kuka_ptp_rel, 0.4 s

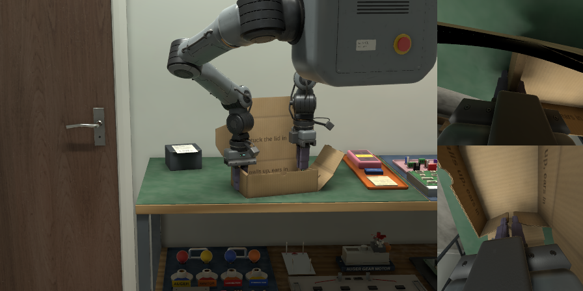R joints 80 15 -115 82 -61 -6 68, 471 -80 73, 0 0 -100, 100 -1 0, 12. L joints 70 22 -108 76 -61 -12 143, 474 139 21, -1 0 -100, -1 -100 0, 14. Torso joints 767. Base. Camera -1346 794 610, 93 -30 -23, -31 -95 0

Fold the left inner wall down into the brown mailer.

R: PTP_REL {A1 0.07, A2 0.08, A3 0.03, A4 0.18, A5 -0.07, A6 -0.01, A7 0.08}
R: GRIP(12.1)
L: PTP_REL {A1 -0.13, A2 -0.48, A3 -0.90, A4 -0.67, A5 0.90, A6 0.37, A7 -0.01}
L: GRIP(8.6)
SET_torso({t1 -0.8})
